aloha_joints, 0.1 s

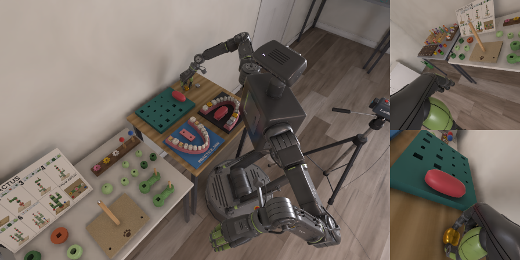R joints 90 105 -119 93 122 -32 -53, 316 -557 18, 1 0 -100, 96 29 1, 15, tips 15 26 124, 16 68 125, 7 43 68, -10 40 60, -21 40 54. L joints -24 77 68 112 87 -99 10, 333 485 328, 0 0 -100, -100 0 0, 96, tips 15 12 123, 21 -106 124, 4 -106 125, -13 -107 122, -28 -104 102. Torso joints 407. Base. Camera 487 647 1124, -12 -59 -80, -98 18 1
[-0.412, 1.346, 1.194, 1.958, 1.516, -1.729, 0.179, 1.00, 0.015, 0.012, 0.123, 0.021, -0.106, 0.124, 0.004, -0.106, 0.125, -0.013, -0.107, 0.122, -0.028, -0.104, 0.102, 1.575, 1.838, -2.080, 1.624, 2.124, -0.554, -0.917, 0.16, 0.015, 0.026, 0.124, 0.016, 0.068, 0.125, 0.007, 0.043, 0.068, -0.010, 0.040, 0.060, -0.021, 0.040, 0.054, 0.407, 0.000, 0.000, 0.000]

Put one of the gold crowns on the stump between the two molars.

[-0.412, 1.346, 1.194, 1.958, 1.516, -1.729, 0.179, 1.00, 0.015, 0.012, 0.123, 0.021, -0.106, 0.124, 0.004, -0.106, 0.125, -0.013, -0.107, 0.122, -0.028, -0.104, 0.102, 1.569, 1.846, -2.051, 1.633, 2.107, -0.575, -0.900, 0.00, 0.016, 0.037, 0.121, 0.017, 0.058, 0.122, 0.007, 0.043, 0.065, -0.010, 0.040, 0.058, -0.021, 0.040, 0.053, 0.407, 0.000, 0.000, 0.000]
